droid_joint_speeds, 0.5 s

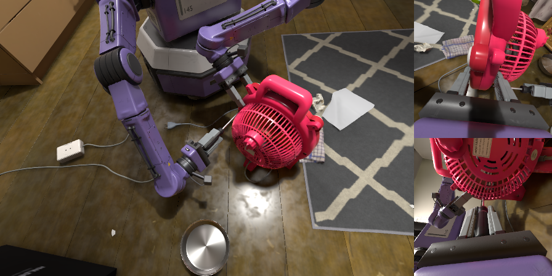R joints 87 24 16 51 96 -130 154, 501 -188 149, -29 96 0, 31 10 -95, 25. L joints 85 5 77 108 -8 130 72, 458 -40 202, 72 19 -67, 26 -96 1, 54. Torso joints 25. Camera 807 -334 720, -48 18 -86, 50 86 -10

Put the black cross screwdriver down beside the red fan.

[0.07, -0.03, -0.11, 0.08, 0.07, -0.01, -1.67, 1.00, 0.00, 0.00, 0.00, 0.00, 0.00, 0.00, 0.00, 0.85, 0.000]
